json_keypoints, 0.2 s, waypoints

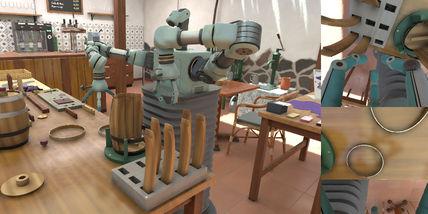R 391 -231 150, -1 0 -100, -50 -87 0, 142, tips 0 -108 127, 96 55 129, -95 55 129. L 338 259 286, -9 8 -99, 72 -69 -12, 33, tips 0 25 147, 21 -12 146, -21 -12 147. Base. Camera 966 925 545, -63 -72 -30, -76 65 3
{"right": {"points": [391.8, -230.7, 269.6, 431.6, -160.4, 149.4, 350.5, -300.7, 149.7], "thumb": [0.0, -108.3, 127.4], "index": [95.6, 54.5, 128.7], "middle": [-94.6, 54.8, 129.2]}, "left": {"points": [348.7, 249.7, 404.9, 357.3, 241.1, 282.6, 319.1, 277.6, 288.9], "thumb": [0.0, 24.6, 146.6], "index": [21.4, -12.4, 146.3], "middle": [-21.1, -12.2, 146.7]}, "base": [0.0, 0.0, 0.000]}

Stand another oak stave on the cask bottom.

{"right": {"points": [390.9, -231.2, 269.5, 431.7, -160.9, 150.0, 351.0, -300.4, 149.1], "thumb": [0.0, -109.1, 126.6], "index": [95.7, 54.7, 128.5], "middle": [-96.1, 54.9, 127.8]}, "left": {"points": [316.4, 312.4, 402.5, 328.6, 311.6, 280.2, 275.8, 316.9, 286.6], "thumb": [0.0, 24.8, 146.2], "index": [21.3, -12.7, 146.7], "middle": [-21.2, -12.4, 146.6]}, "base": [-0.3, 0.0, 0.001]}
